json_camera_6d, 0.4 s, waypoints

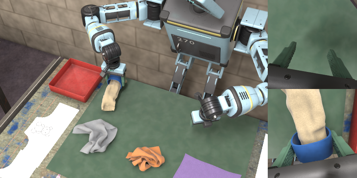R -92 -36 1661, 5 65 76, -95 -19 23, 73. L 296 150 1458, -1 38 92, 99 -15 7, 70. Base. Camera 2158, -3 -66 -75
{"right": {"position": [-0.092, -0.036, 1.661], "rotation": [-0.297, 0.731, -0.614, -0.954, -0.195, 0.229], "gripper": 0.073}, "left": {"position": [0.296, 0.150, 1.458], "rotation": [-0.166, -0.911, 0.377, 0.986, -0.150, 0.072], "gripper": 0.070}, "base": [0.000, 0.000, 0.000]}

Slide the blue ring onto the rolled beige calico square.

{"right": {"position": [-0.108, -0.032, 1.678], "rotation": [-0.309, 0.729, -0.611, -0.950, -0.204, 0.237], "gripper": 0.068}, "left": {"position": [0.296, 0.150, 1.458], "rotation": [-0.166, -0.911, 0.377, 0.986, -0.150, 0.072], "gripper": 0.070}, "base": [0.000, 0.000, 0.000]}
